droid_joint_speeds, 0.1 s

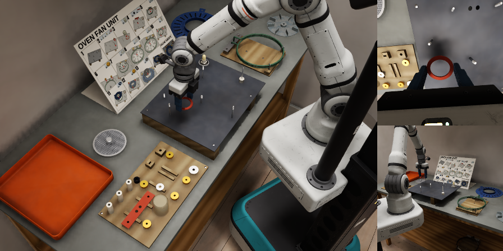R joints -50 24 111 0 44 24, 372 370 150, 0 0 -100, 43 -90 0, 57. Torso joints 493. Base. Camera -402 826 1170, 52 -32 -79, -52 -85 0

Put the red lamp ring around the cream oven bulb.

[0.50, -0.08, -0.01, 0.00, 0.09, -0.50, 0.59, 0.000, 0.000, 0.000, 0.00]
